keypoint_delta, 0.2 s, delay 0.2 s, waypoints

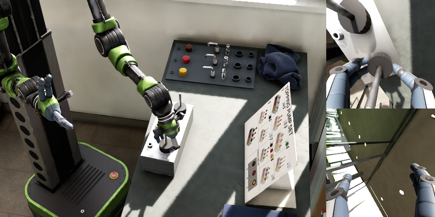R -325 922 937, 44 -69 -57, -42 -72 56, 126, tips 0 -75 146, 12 74 147, -12 74 147. L -29 1414 1193, -8 99 9, 65 12 -75, 46, tips 0 32 145, 12 -32 146, -12 -31 146. Base. Camera 1551, -2 71 70, 100 3 0

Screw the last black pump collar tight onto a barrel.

R500500501501500499501499499t500500500i500500500m500500500 L500498500491498510508502490t500499500i500501500m500501499 B500500500
